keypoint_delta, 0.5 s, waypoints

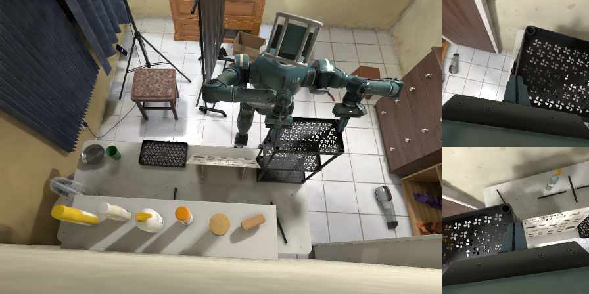R 263 1017 470, -2 87 -49, -100 0 4, 2. L 573 1015 525, -1 87 -50, -100 1 4, 2. Base. Camera 1582, 2 92 39, 100 -2 0

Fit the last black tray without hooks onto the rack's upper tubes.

R500501500495500500504500500 L500503500504499500495500500 B500500500
